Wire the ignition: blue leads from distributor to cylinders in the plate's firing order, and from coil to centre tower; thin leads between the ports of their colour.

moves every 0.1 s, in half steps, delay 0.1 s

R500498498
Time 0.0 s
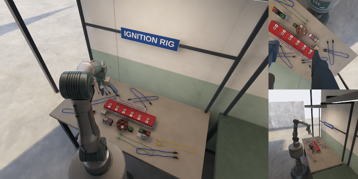C546 R446702435500600500400500507090e448597349

R510496490498496498500
R529492481495492497500
R551502466491486494500
R568520457486480490500
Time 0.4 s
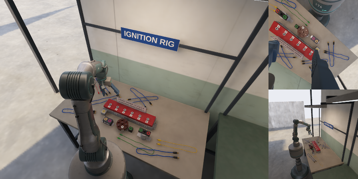C546 R450702432502600498400502503090e448596349

R577538452484476489500
R583544451483476487500
R584544448483476487500
R584544448483476487500
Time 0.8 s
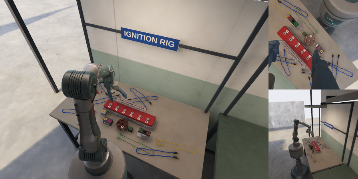C546 R466710423511599488401509486090e450597350

R584544446483474487500
R582544447483474487500
R582544449483474487500
R585544450483476487500
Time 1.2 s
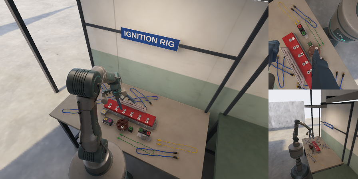C546 R483719413521595479407514467090e453598354

R584544448483476487500
R584544448483474487500
R582544449483474487500
R582544449483474487500
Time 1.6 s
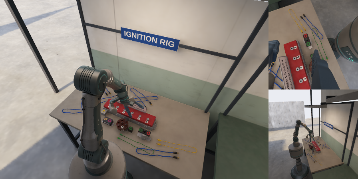C546 R501729403533590473415516449090e458600359

R583544451483474487500
R585542450485474486500
R579540453485476486500
R571536457485478486500
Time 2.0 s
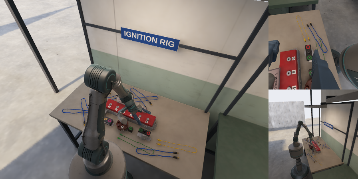C546 R518738393546584470427516433090e465603366

R550526471490484490500
R522512486
R501500496
hold
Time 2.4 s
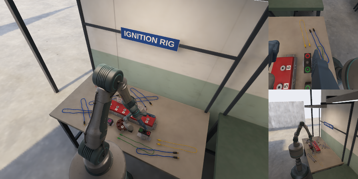C546 R527743388552580470434515426090e472606371

hold
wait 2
R497496496
hold
hold
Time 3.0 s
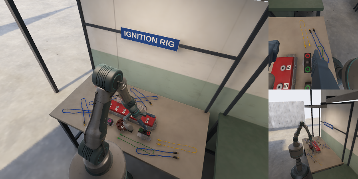C546 R527743388553579470434516426090e471606371

hold
R523498484495494495500
R549502469488486490500
R569520455483482487500
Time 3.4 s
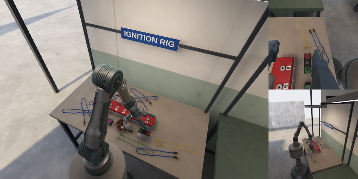C546 R528742387554578470436515425090e472607371

R576538450483480485460
R580548447481478483460
R582550447481476483460
R582550447481476483500
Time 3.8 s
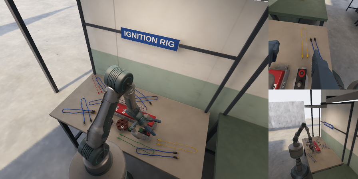C546 R544749377566569469448511415090e485614377

R582550447482476481460
R582550447482476481469
R582550449482478481500
R582550449481478483500
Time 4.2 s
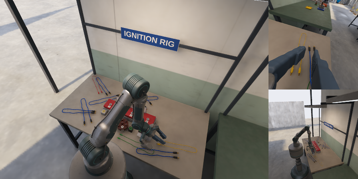C546 R561760367578556472464504407018e506630380

R580550449481476483500
R574548450483478483500
R566548458485482484500
R545548470490486488500
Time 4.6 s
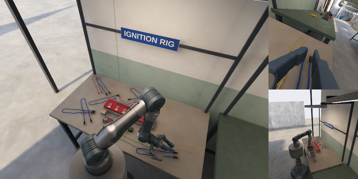C546 R578771357587544479479495402019e526648373

R525546481493490493500
R508530490
hold
R500498498
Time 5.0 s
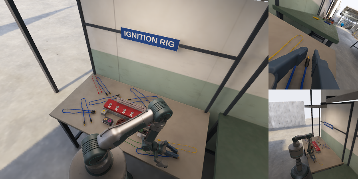C546 R585780353591538483486490402019e536662368

hold
R500500498
R499520494502500498500
R498540490
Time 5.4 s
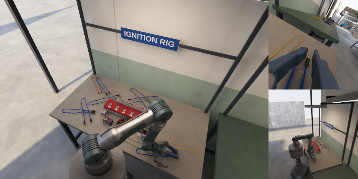C546 R585780353591538483486490402019e536662368

R498544490
R499534496
R498524498
R498518498
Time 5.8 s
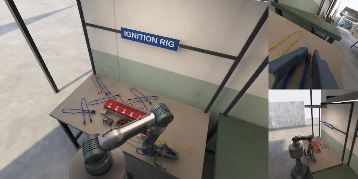C546 R586789351591537483486491401019e539671368

hold
R498506498
hold
hold
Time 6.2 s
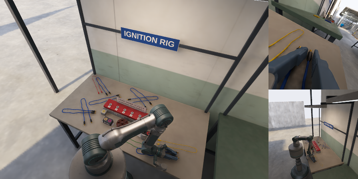C546 R586790352592536483486491401018e540674368

R498502498
R498500500498500502482
hold
hold
R496498499
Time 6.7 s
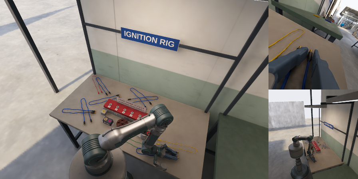C546 R586790352591537483486491401013e539673368

hold
hold
hold
R498474500502502500500
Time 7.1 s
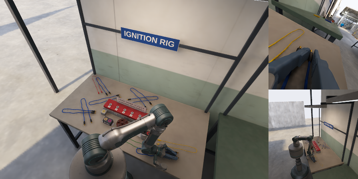C546 R586790352591537483486491401012e539673368

R500450502504504499500
R504432509510510498500
R507430517517518495500
R509434525523524494500
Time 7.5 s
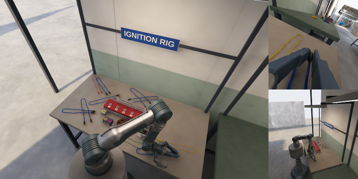C546 R586781353591537481481496402012e536665369

R511442528525526493500
R513446528527526493500
R513448528527526491500
R511448526527526491500
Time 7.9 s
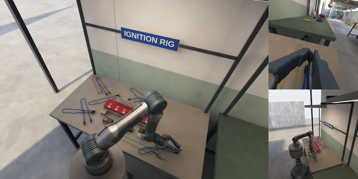C546 R589769359588537471463515408012e528652375

R511448528529526491500
R511448528529524491500
R511448528529524491500
R509448529527524491500
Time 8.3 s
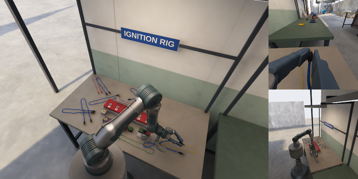C546 R591759365585539463449535421012e520643378

R511446528529524491500
R511448528529524491500
R511448528529524491500
R512448530529524491500
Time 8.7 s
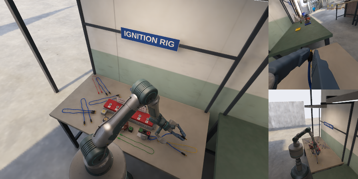C546 R594749372580542457440553440012e513635378

R512448530528524489500
R511448528528524489500
R511448528528524489500
R511448528529524491500
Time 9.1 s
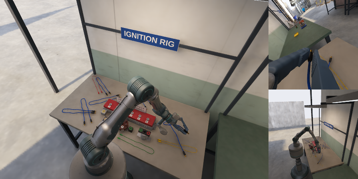C546 R597739378575545452436568464012e508630378

R509448529529522491500
R509448529529522491500
R509450529528524489500
R503460530528524489500
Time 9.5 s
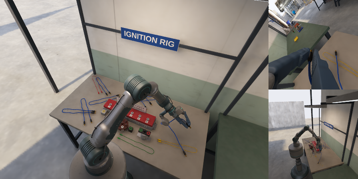C546 R599729385570551450437577490012e505626377

R493472530529524491500
R474490527529524491500
R460506527529524491500
R452518527529524491500
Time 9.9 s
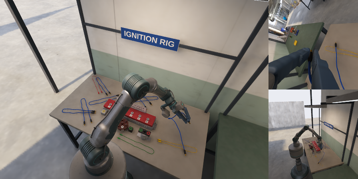C546 R597725391565557449443580517012e502624377

R450522525529524491500
R448522526529524491500
R448522526529524493500
R450522527529524493500
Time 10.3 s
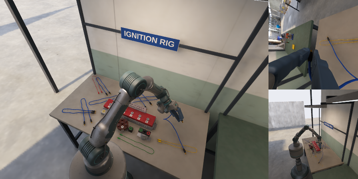C546 R587730397560563450454578542012e499624380

R450522527529524493500
R450522527529524493500
R448522528530526495500
R448522528530526495500
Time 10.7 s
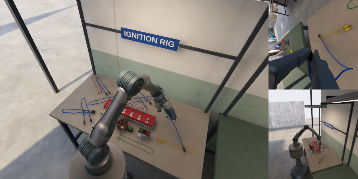C546 R577735403555569454467569565012e496623382

R448522528528526495500
R450522527528524495500
R450522527530524495500
R450522527530526497500
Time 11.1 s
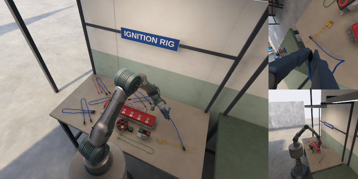C546 R566740409550576459483555582012e492623384

R448522528530526497500
R448522530528526497500
R448522528528526497500
R448522528528526499500
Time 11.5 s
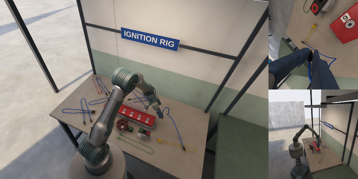C546 R556745416546582466502537593012e489622386

R450522527528526499500
R450520529528526499500
R448522528528526499500
R450522527528526499500
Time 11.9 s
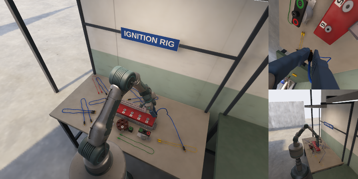C546 R546751422541588475520518596012e486621387

R450522527527526501500
R456522526525524502500
R463524521521520502500
R470532514516514501500
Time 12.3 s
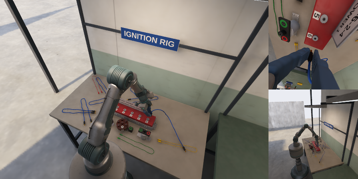C546 R537756428537592485537500593012e483621388

R479536510511510502500
R489524504
R496506501502502500500
hold
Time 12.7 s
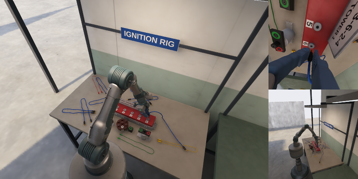C546 R534762430535593488543495590012e484624391

hold
hold
hold
hold
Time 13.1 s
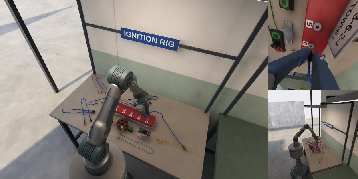C546 R533762430536593488543495590012e483623391

hold
R497512496
R495526497502500498500
R495526497
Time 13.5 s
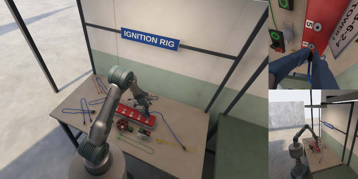C546 R533764430536593488543495590012e484624392

R498516498
R498508498
R498506498
R498502498
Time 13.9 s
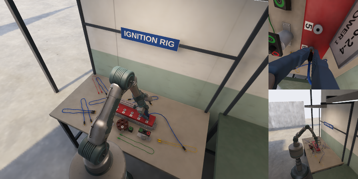C546 R533768430536593489543494590012e485627394

R500500498
R498500498
hold
R497502496
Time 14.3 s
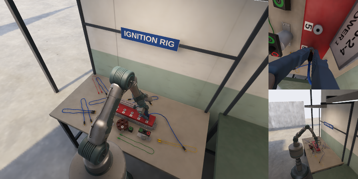C546 R533768430536592489543494590012e485627394

R499502496
hold
R500500498
hold
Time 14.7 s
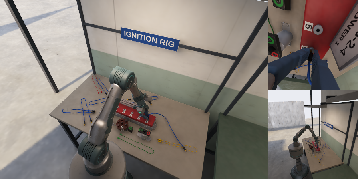C546 R533768430536592489543494590012e485627395

hold
R500506498
R500512498
R500518498
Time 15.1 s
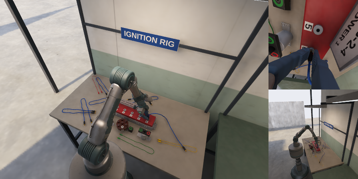C546 R533769430536592489543494590012e485628395

R500520498
R502524498
R502526498
R501522496
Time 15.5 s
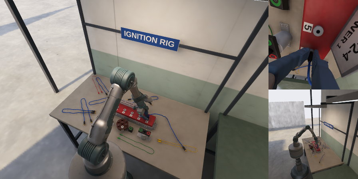C546 R533771430537592488543494590012e486629396

hold
hold
hold
R502514498
R500506498
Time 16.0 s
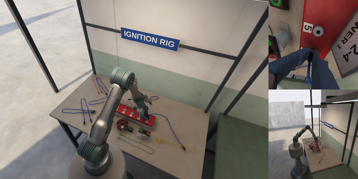C546 R533771430537592488543494590012e486630397

R500500498
R498494498
hold
hold
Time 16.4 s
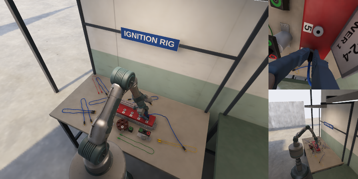C546 R533771430536592488543494590012e486629396

R500496498
R500498498500500500510
R500498498500500498508
hold
hold
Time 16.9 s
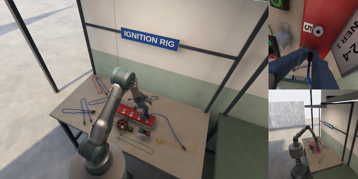C546 R533771430536592488543494590022e486629396

R495496497
R496490499
R496480501
R494466501
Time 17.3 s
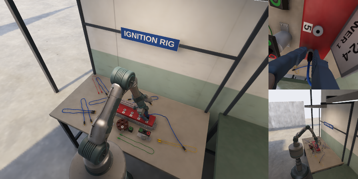C546 R533771430537592488543494590020e486629396

R494456501
R494440501500500502500
R496424501498498502500
R498404498495492505500
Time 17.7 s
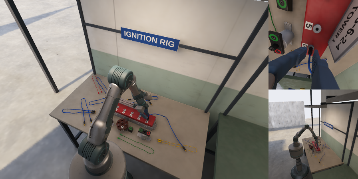C546 R532762430537592488543494590020e483624392

R498394498491488508500
R498388498488484512500
R498390498484480515500
R503400491483476517500
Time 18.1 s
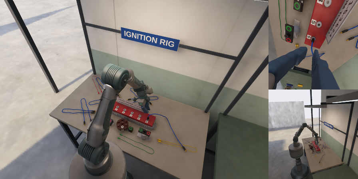C546 R532742430533594486536501593020e478614381

R511420484481476520500
R524454475481474520500
R533484470479474520500
R538502465479474520500
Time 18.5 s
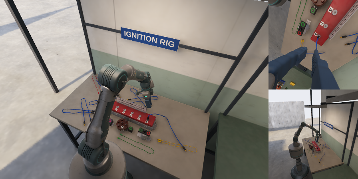C546 R535725428523595479518517597020e477610375

R540506462479472520500
R538508461481472520500
R538508461481474520500
R538506463481474520500
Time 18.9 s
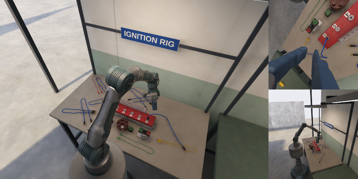C546 R543727420514594469495532595020e485614377

R538506463481472518500
R538506463481472518500
R538506463479474518500
R540506462479474520500
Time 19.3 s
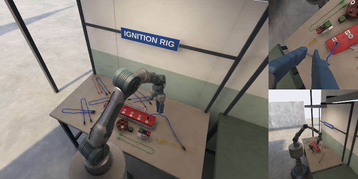C546 R551728413508591459472542586020e492620380

R540506462481472520500
R540506460481472518500
R538506461481474518500
R538504463479474520500
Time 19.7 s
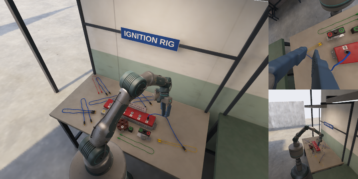C546 R560730406504585447450547572020e500626382

R540504462479472520500
R540506462481472518500
R540506460481472518500
R540504460481474518500
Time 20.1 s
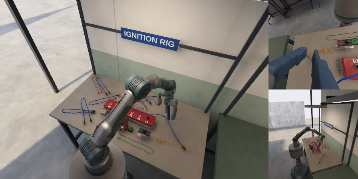C546 R569732398504577437430548554020e506633384

R540504462479474520500
R540504462481472520500
R540504462481472518500
R540504460481472518500
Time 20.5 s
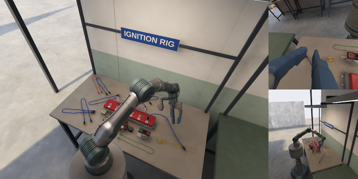C546 R578733391507568427415542532020e512639385

R540504462479472518500
R542504462479474520500
R542504464481474520500
R542504462481472520500
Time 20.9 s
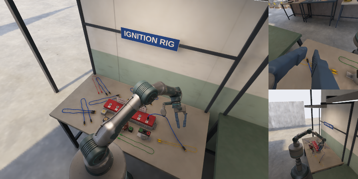C546 R587735383513559420406533509020e516645385

R540504462481472518500
R540504462481472518500
R540506464481472518500
R539518467481472520500
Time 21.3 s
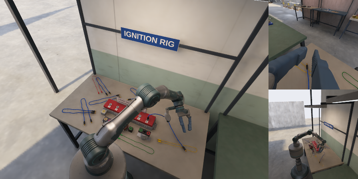C546 R596736376521550416403519487020e520649384

R533536470481474520500
R521566480482476515500
R508592490484478513500
R499608496488482512500
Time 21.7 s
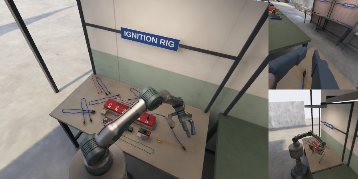C546 R603744370530542415405502468020e524655384

R500608498492486510500
R498602498493490507500
R498594498
R497580496498496502500
